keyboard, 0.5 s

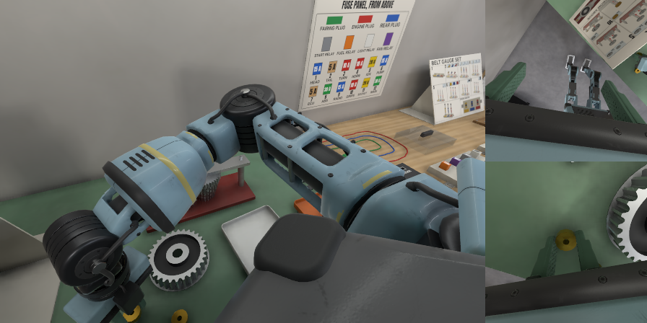R -203 464 174, -1 100 1, 45 -1 89, 28. L -415 96 -106, 0 100 0, 59 0 81, 110. Base. Head -54 36. Camera 494, 0 58 81, 100 0 0

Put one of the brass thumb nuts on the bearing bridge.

R> a19 r56 w81 q3 x27
